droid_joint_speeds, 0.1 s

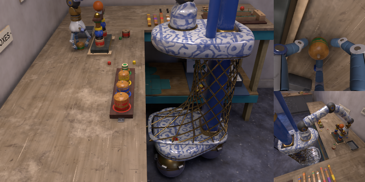R joints -10 62 -23 69 25 54 -17, 642 -26 864, -1 0 -100, 100 0 -1, 55, tips 0 -36 147, 31 18 147, -30 18 147. Torso joints 591. Base. Camera 252 1452 1517, 4 -83 -55, -100 -3 -2

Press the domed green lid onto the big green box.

[0.00, 0.00, 0.00, 0.00, 0.00, 0.00, 0.00, 0.61, 0.000, 0.000, 0.000, 0.000, 0.000, 0.000, 0.000, 0.000, 0.000, 0.000, 0.000, 0.000, 0.00]
